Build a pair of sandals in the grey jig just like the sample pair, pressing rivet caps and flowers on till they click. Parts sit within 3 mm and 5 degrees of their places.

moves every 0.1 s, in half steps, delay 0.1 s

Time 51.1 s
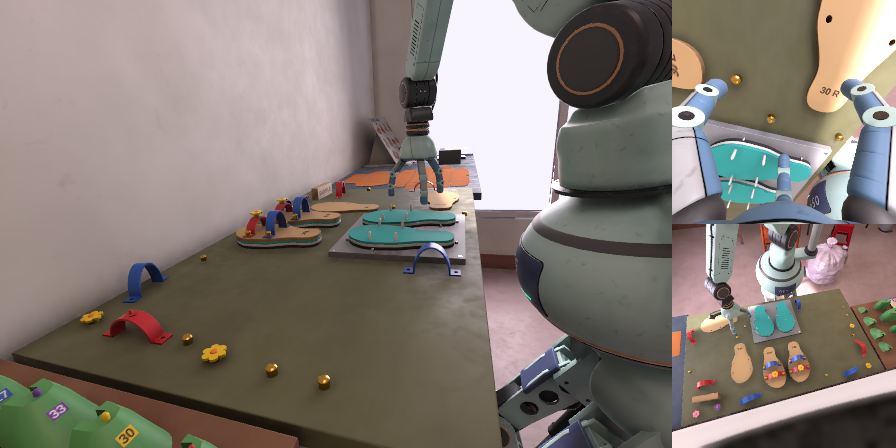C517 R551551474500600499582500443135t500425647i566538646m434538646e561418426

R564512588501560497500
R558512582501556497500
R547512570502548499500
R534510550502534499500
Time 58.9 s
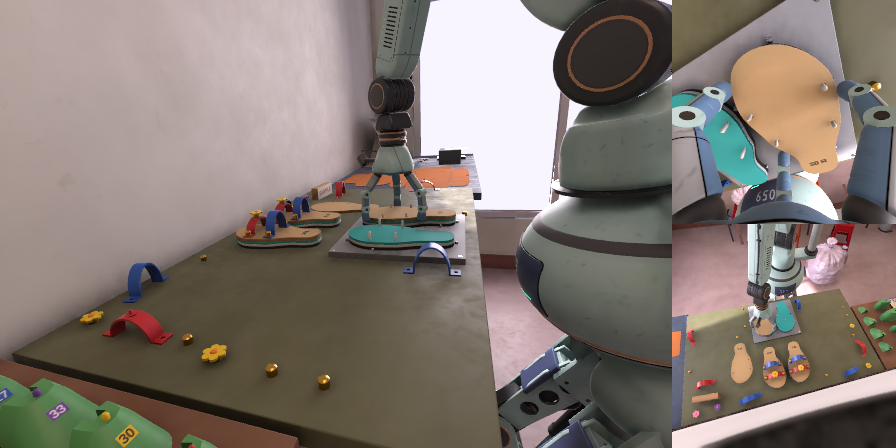C517 R529552439500600500596500528124t500430647i562535646m441534646e550412408

R500478500t500498500i501501500m496502500
R500480500
Rm499501500
hold
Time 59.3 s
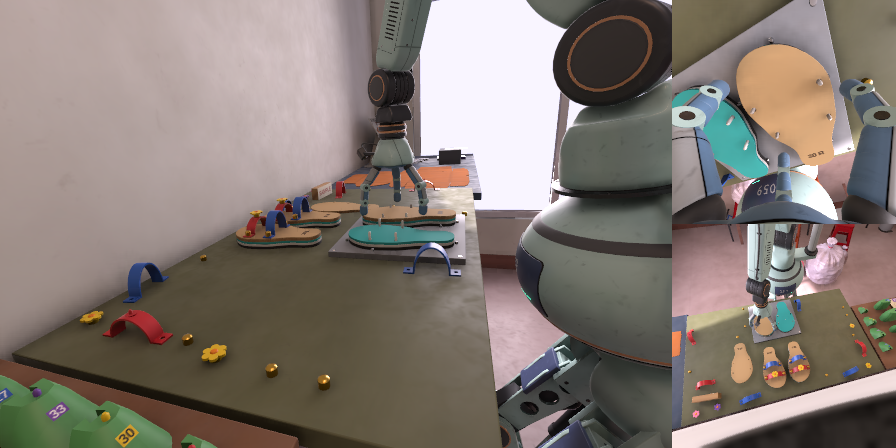C517 R529548439500600500596500528131t500426647i564537646m436536646e552409406

hold
hold
R493494511i499500500
R483488525500502500500
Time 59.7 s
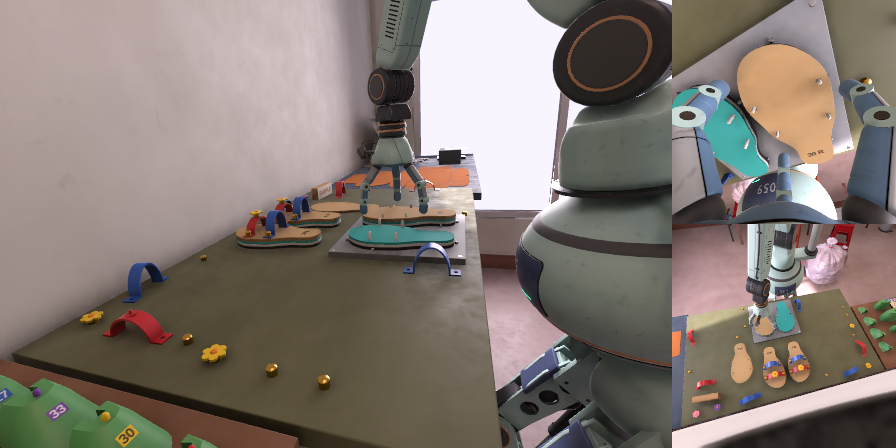C517 R528548440500600500596500528131t500426647i564536646m436537646e552409406

R467490545500506500500
R452494565500508500500
R442498583500510500500
R435504594500512500500
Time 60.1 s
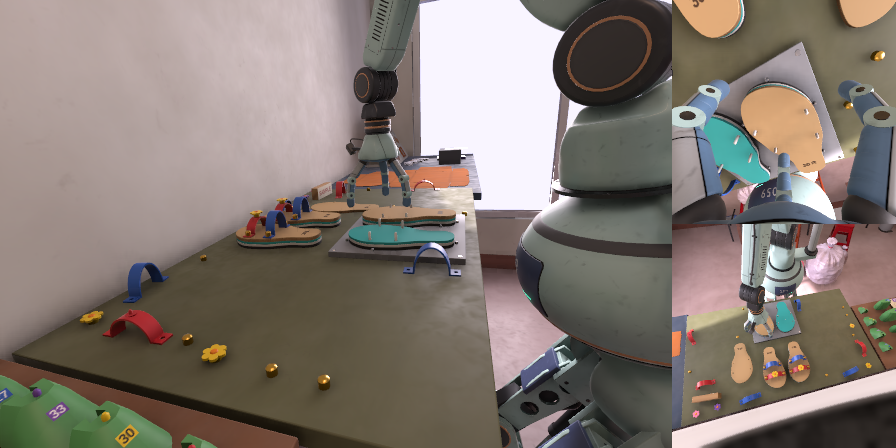C517 R521546451500600500597500523130t500426647i563536646m436537646e550412409

R431510595500514500500
R431514595501514502500
R432520597503512501500
R433524595503512501500
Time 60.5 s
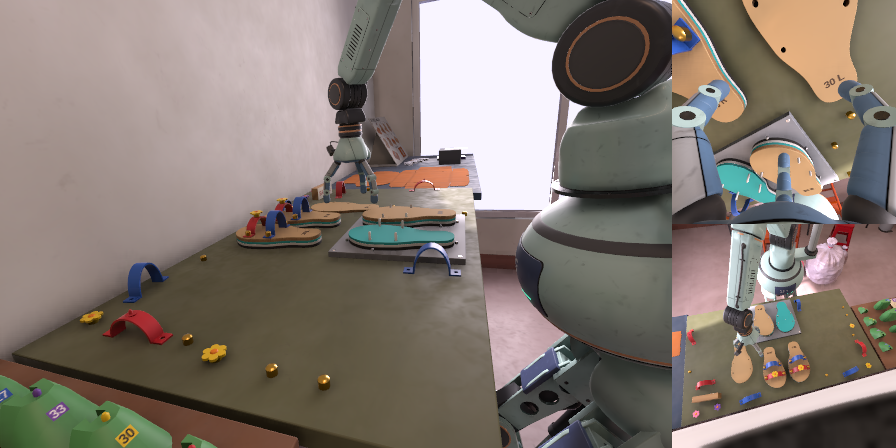C517 R504549475501600499599499512130t500426647i563536646m436537646e541428424

R439524586501512502500
R449522572501510502500
R463520553503506501500
R477518531503504501500
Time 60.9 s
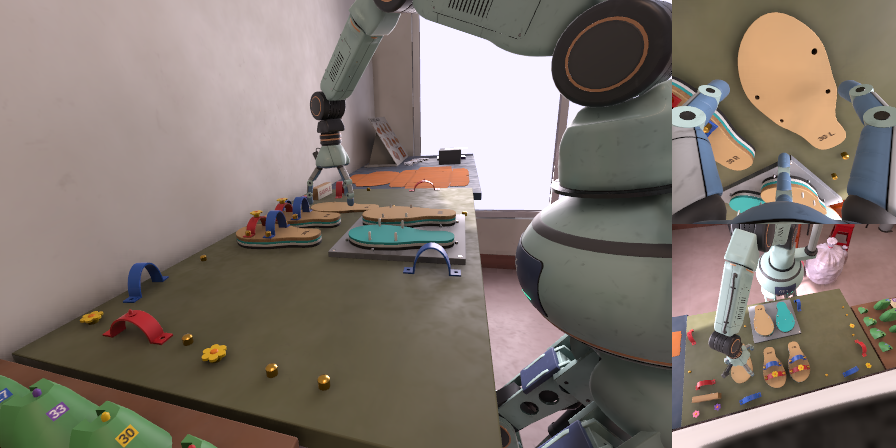C517 R492554491501600499600499505130t500426647i563536646m436537646e536445433

R490510514
R497502503
hold
hold
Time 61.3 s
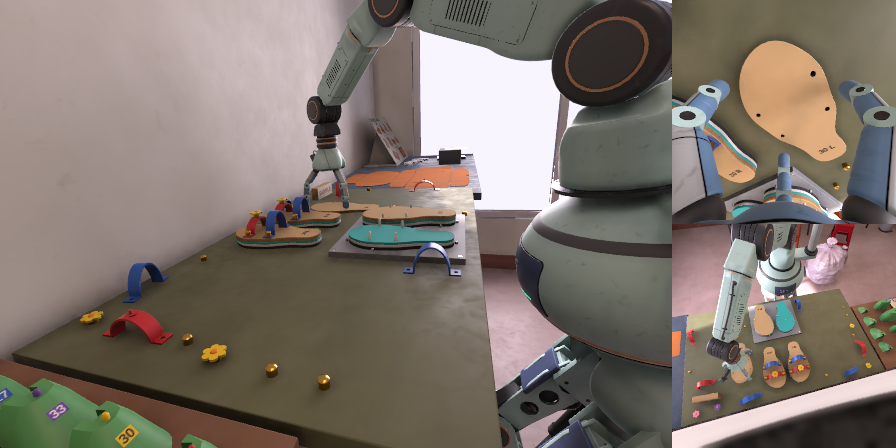C517 R491555493500600500600500504130t500426647i563536646m436537646e535447434

R499506503
R498512505500502500500
R499516503
R500516500
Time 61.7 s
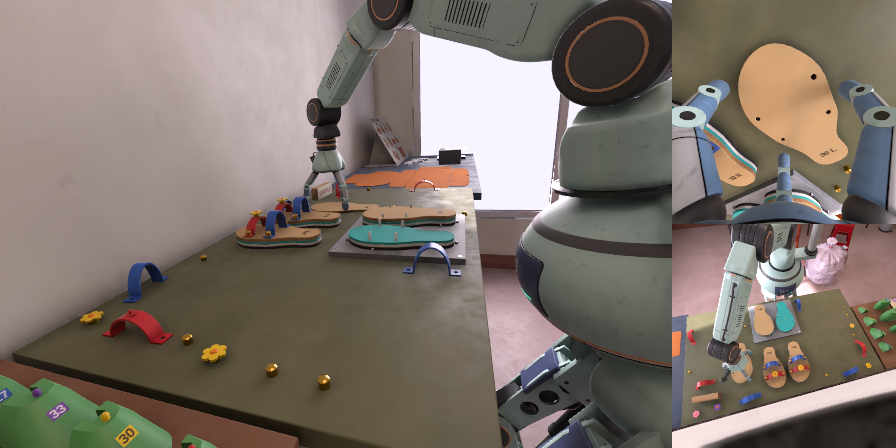C517 R490557493500600500600500503130t500426647i563536646m436537646e535449435

R500514500
R500510500
hold
R500502500
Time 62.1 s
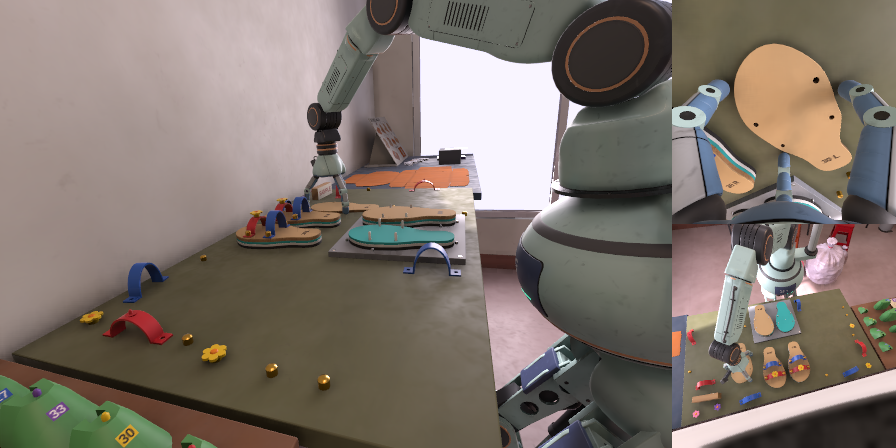C517 R491560493500600500600500503130t500426647i563536646m436537646e534450435

hold
R500500500
Rt500505499i495497500m505497500
R500504500
R500508500i495497500m505497500
R500510500t500503500i496498501m505497501
R500510500i496498501
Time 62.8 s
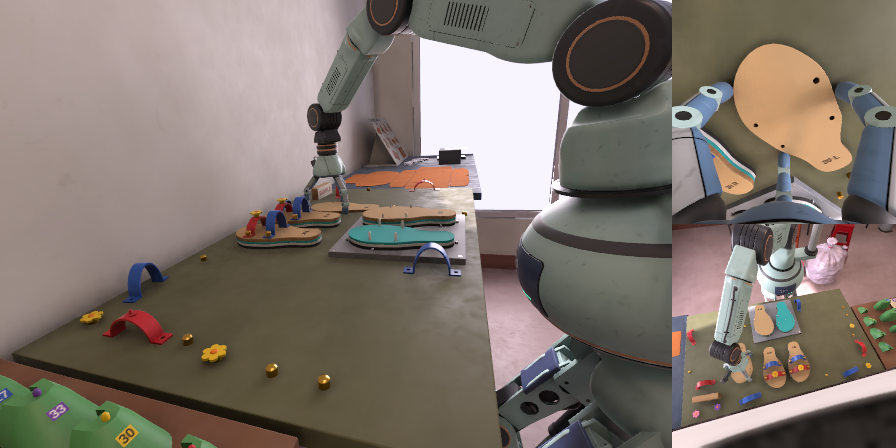C517 R491560493500600500600500503124t500431646i561535646m438535645e534451435

R500512500t500504501
R500514500t500501501
Rt500505501i491495502m510494502
Rt500509501i486492502m515492502
Rt500510501i484491502m517491502
Rt500510501i484491502m516491502
hold
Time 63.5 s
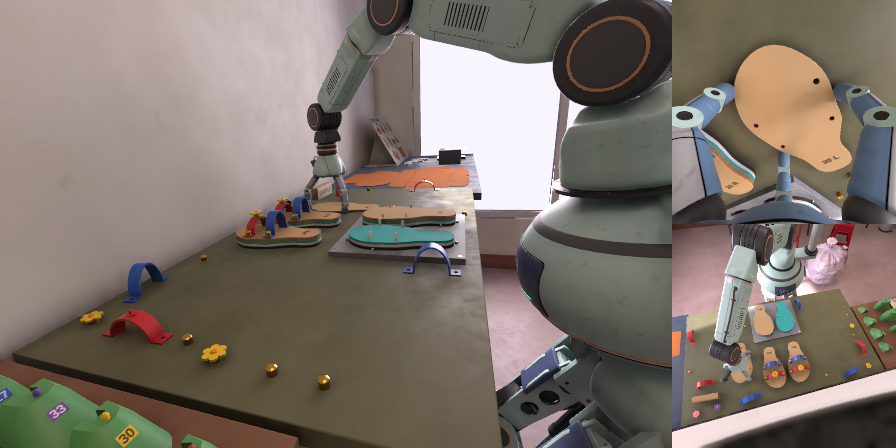C517 R491560493500600500600500503117t500434647i558533646m442533646e534451435

R499514498t500509501
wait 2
R500500500t500508501i487492501m513493502
R500496500t500507501i488492501m512493502
R498488501t500506501i489493501m510495501
R499476498t500506501i489494501m509496501
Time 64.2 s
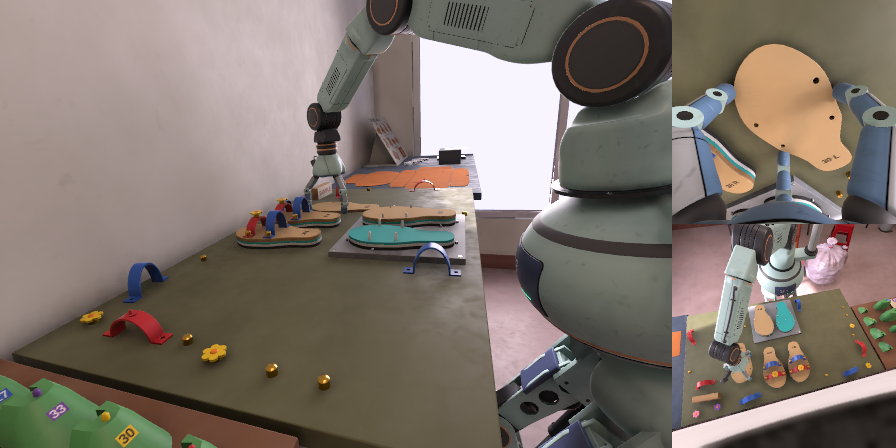C517 R490559493500600500600500503116t500433647i558533646m443532646e534450435

R504470488
R510468473i490495501m508497501
R515466451
R522466427
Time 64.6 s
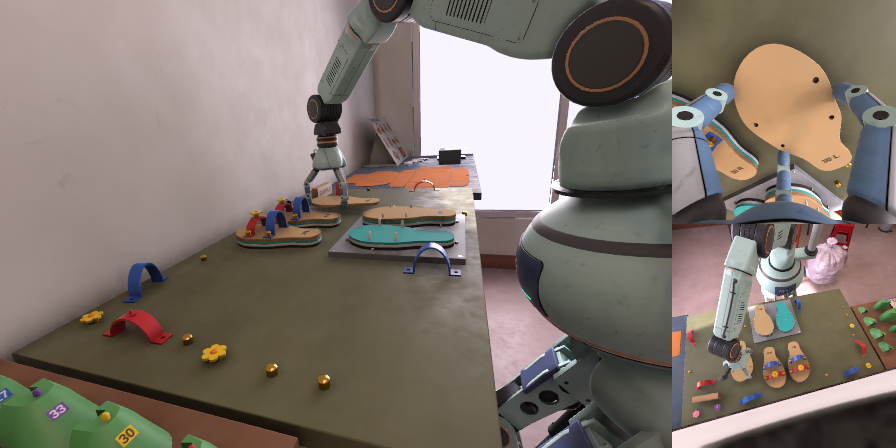C517 R492553489500600500600500503116t500433647i558532646m443532646e536440430

R530470409
R535474397
R535480391
R535486391
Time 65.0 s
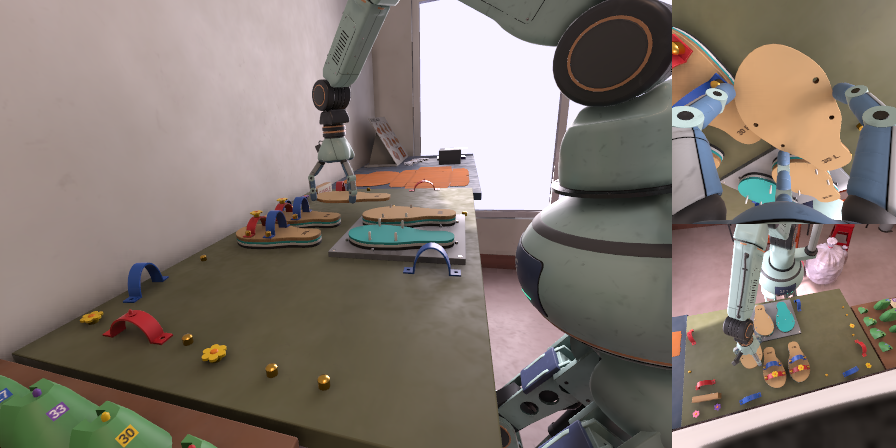C517 R498547471499600501600500503116t500433647i558533646m443532646e539427421

R533490393
R535494393
R535500393
R533504393497502499500i489494501m509496501
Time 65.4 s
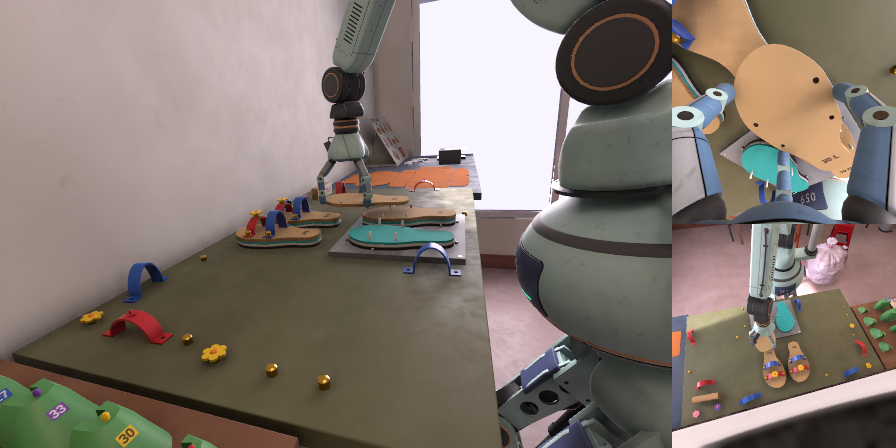C517 R506545447500600501600500503116t500433647i558533646m443532646e544415408

R533504393
R535506393
R532506402
R525506419
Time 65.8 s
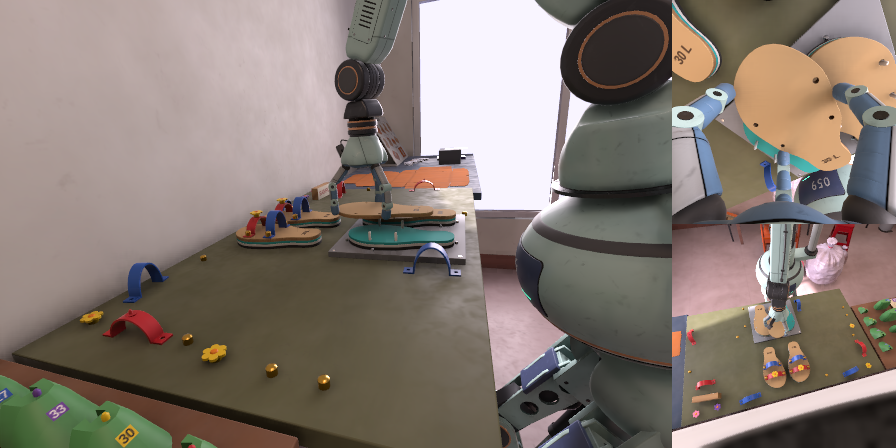C517 R513546424500600500600500502116t500433647i558533646m443532646e548408396

R517506444
R512506466
R505504484
R501500496
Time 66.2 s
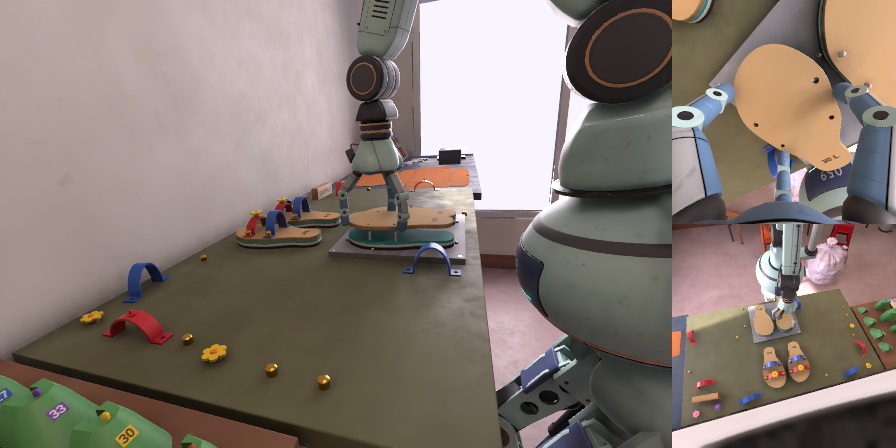C517 R518547410500600500600500502116t500433647i558533646m443532646e549406391

hold
hold
hold
R501504502
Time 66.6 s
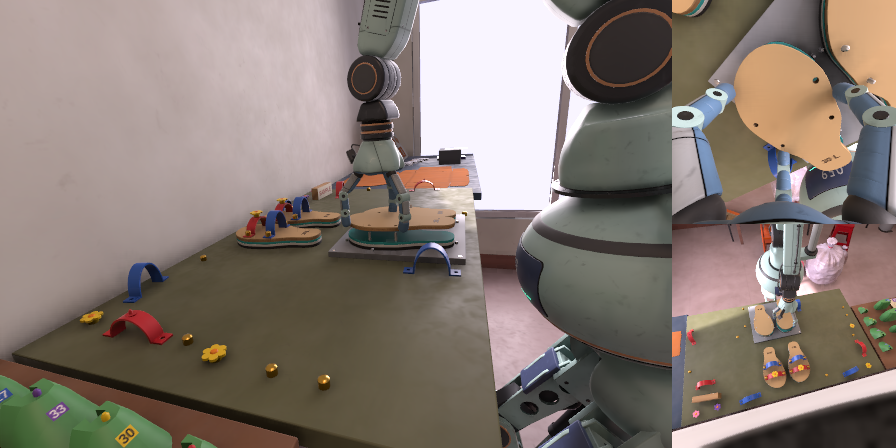C517 R518547410500600500600500502116t500433647i558533646m443532646e549406391

R501508502
R501510502
R500512500
R500512500
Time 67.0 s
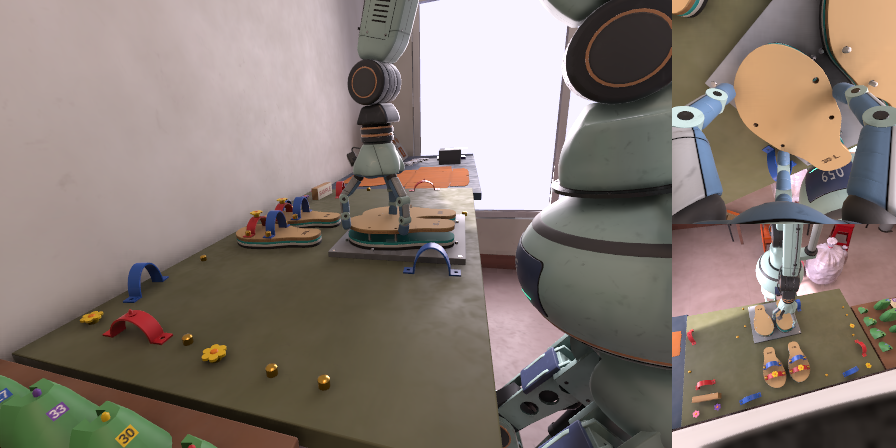C517 R518549410500600500600500502116t500433647i558533646m443532646e547407392

R500510500
R500510500t501507501i489493502m508496501
R500512500
R500512500
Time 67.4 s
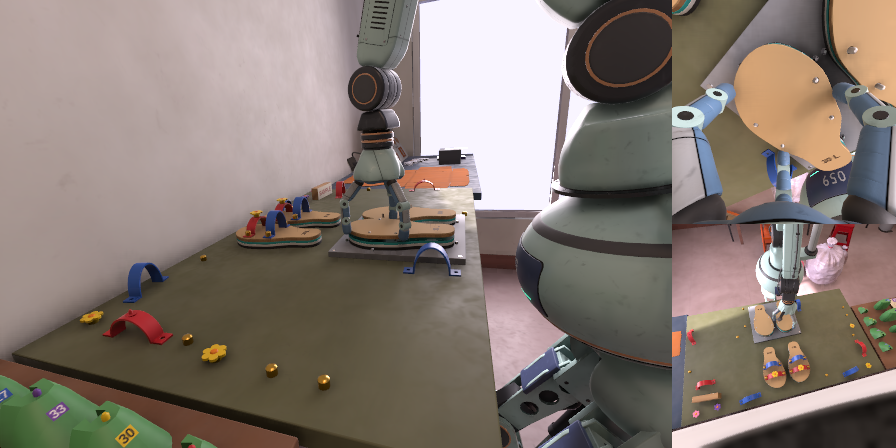C517 R518552410500600500600500502116t500433647i558532647m443532646e545409393

R500510500t501508501i487492501m509495501
Rt501510501i486491501m511494501
Rt501510501m512494501
Rt501510501
Rt501510501m511494501
Rt501507501i490494501m508496501
Rt500502500i497498500m503499500
R500500500t500499500i501501500m499501500
R500494500t500497500i503501500m497502500
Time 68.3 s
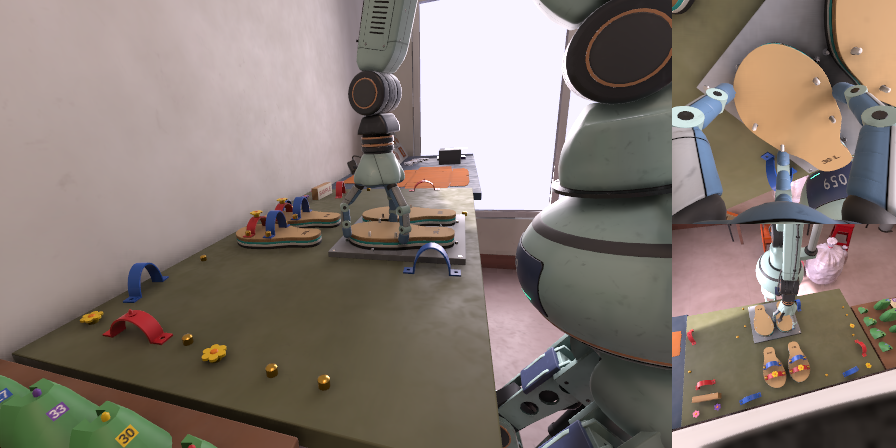C517 R518553410500600500600500502117t500433647i558532646m442532646e544409394

R500488500t500496500i503502500m497502500
R500480500
R500478500t500499500i501501500m498502500
R500486500i500501500
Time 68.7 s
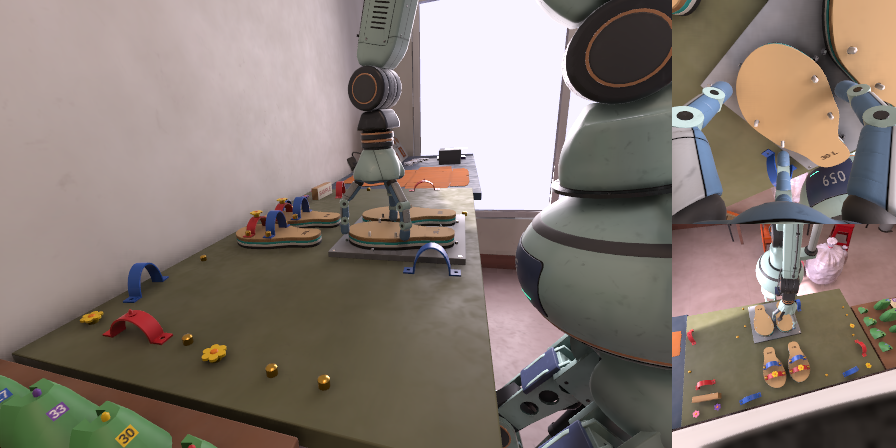C517 R518550410500600500600500502125t500429647i561534646m439534646e547407392

R500496500
hold
hold
R492492494500498500500t500506500i494497500m506497500
R483486487500496500500t500512500i489494500m511494500
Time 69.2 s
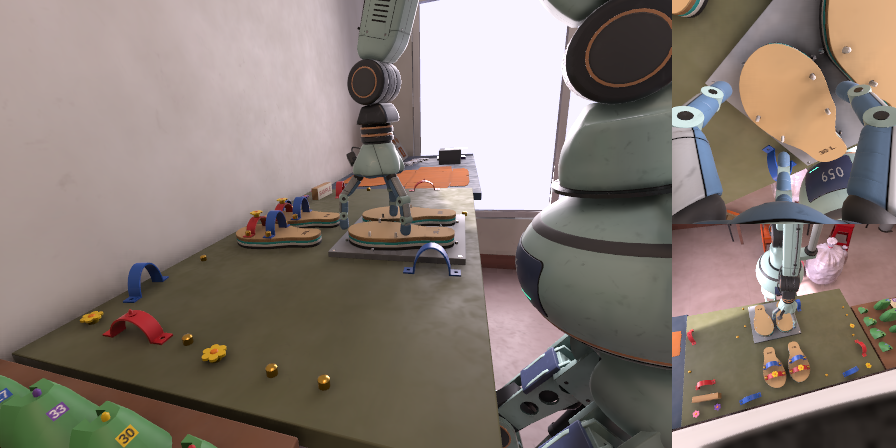C517 R518548410500600500600500503125t500429647i561535646m438535646e548406391

R469486477500492500500t500511500i489494500m511494500
R457490466500488500500t500508500i489494500m511494500
R445492457500486500500t500504500i489494500m511494500
R438494454500486500500t500504500i489494500m511494500
